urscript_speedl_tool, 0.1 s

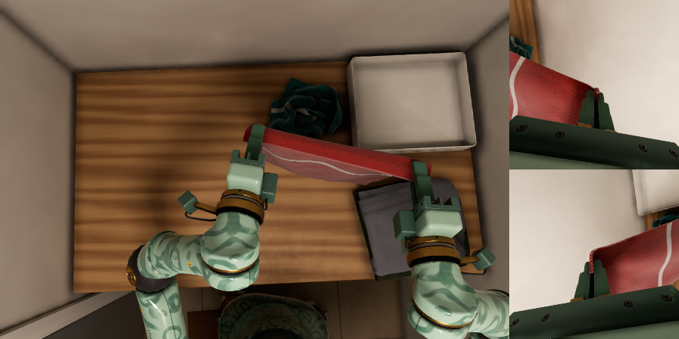R 258 635 87, 6 39 92, -2 92 -39, 3. L 4 638 148, 18 40 90, 2 -91 40, 3. Base. Camera 2025, 0 99 14, 100 0 0

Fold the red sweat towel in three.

speedl(in_tool([0.000, 0.000, 0.000, 0.00, 0.00, 0.00]), a=5) # right
rq_move(255) # right
speedl(in_tool([0.000, 0.000, 0.000, 0.00, 0.00, 0.00]), a=5) # left
rq_move(254) # left
set_base([0.000, 0.000, 0.00])
